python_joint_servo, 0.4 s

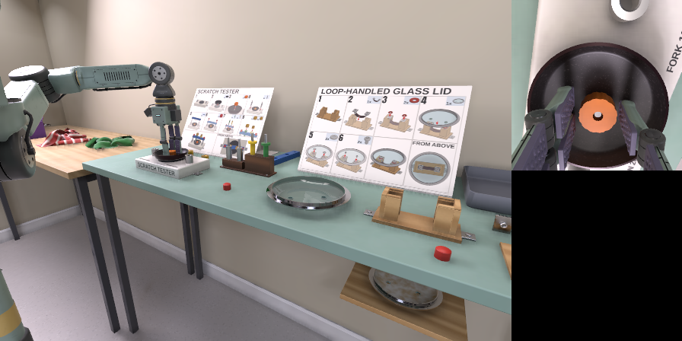R joints -48 111 79 110 67 92 -153, 661 -82 68, 0 0 -100, -100 1 0, 39. Torso joints 613. Base. Camera -68 -664 274, 89 33 -31, 34 -94 -2
arm.servo_j([-0.842, 1.932, 1.385, 1.916, 1.169, 1.614, -2.676])
arm.gripper.move(0.039)
torso.move(0.613)
base.move(0.000, 0.000, 0.000)

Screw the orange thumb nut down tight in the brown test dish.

arm.servo_j([-0.847, 1.952, 1.398, 1.916, 1.154, 1.595, -2.806])
arm.gripper.move(0.020)
